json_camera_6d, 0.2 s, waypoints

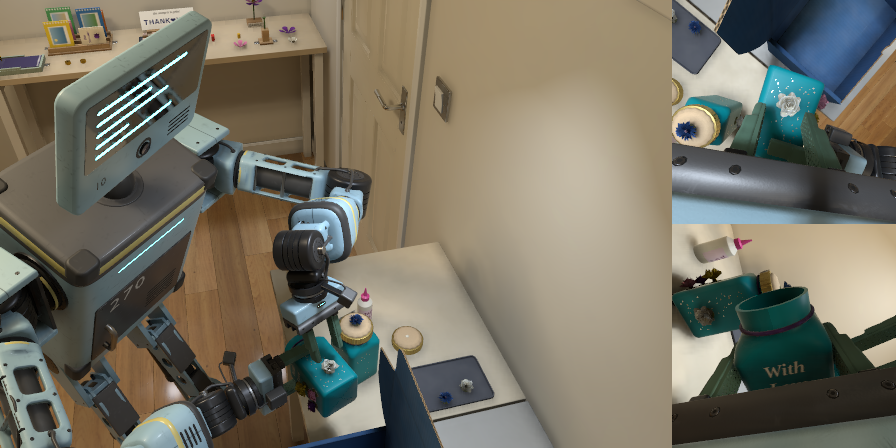R -52 270 1178, 83 -36 44, 1 -76 -65, 80. L -18 227 1099, 21 88 43, -76 43 -50, 40. Base. Camera 1139, 1 -76 -65
{"right": {"position": [-0.052, 0.270, 1.178], "rotation": [-0.565, -0.541, 0.623, 0.011, -0.760, -0.650], "gripper": 0.080}, "left": {"position": [-0.018, 0.227, 1.099], "rotation": [0.621, 0.222, -0.752, -0.756, 0.426, -0.498], "gripper": 0.040}, "base": [0.000, 0.000, 0.000]}

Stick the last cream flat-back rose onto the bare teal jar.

{"right": {"position": [-0.052, 0.270, 1.179], "rotation": [-0.561, -0.615, 0.554, 0.070, -0.702, -0.709], "gripper": 0.070}, "left": {"position": [-0.001, 0.186, 1.112], "rotation": [0.620, 0.227, -0.751, -0.757, 0.424, -0.497], "gripper": 0.040}, "base": [0.000, 0.000, 0.001]}
